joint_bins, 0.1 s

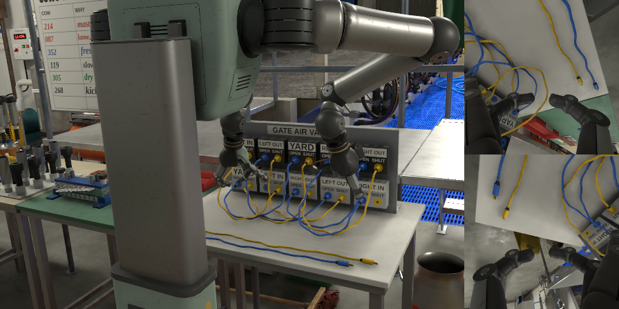R joints 81 48 -120 125 -68 -49 134, 420 -274 185, 36 -19 -91, 81 55 21, 21, tips 0 -20 129, 23 103 129, 0 18 131, -23 102 130. L joints 82 16 -120 111 -74 -31 149, 416 119 161, 23 18 -96, -78 63 -7, 21, tips 0 20 129, 23 -102 130, 0 -18 130, -23 -100 132. Torso joints 923. Base. Camera -842 -633 668, 83 49 -27, 50 -87 -6

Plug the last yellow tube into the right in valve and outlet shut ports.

124 123 128 126 118 129 151 43 128 128 128 128 128 128 128 128 128 128 128 128 124 132 124 128 125 126 140 43 128 128 128 128 128 128 128 128 128 128 128 128 128 128 128 128
